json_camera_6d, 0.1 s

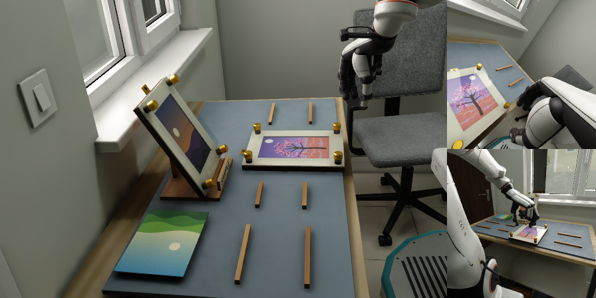R 357 -139 1185, 10 89 45, -17 -43 89, 57, tips 21 28 177, 34 106 178, 9 106 178, -14 57 94, -30 56 85. Base. Camera 632, -10 -88 -47
{"arm": {"position": [0.357, -0.139, 1.185], "rotation": [-0.981, 0.165, -0.103, -0.166, -0.429, 0.888], "gripper": 0.057, "thumb": [0.021, 0.028, 0.177], "index": [0.034, 0.106, 0.178], "middle": [0.009, 0.106, 0.178], "ring": [-0.014, 0.057, 0.094], "little": [-0.030, 0.056, 0.085]}, "base": [0.000, 0.000, 0.000]}

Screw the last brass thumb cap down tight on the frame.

{"done": true}
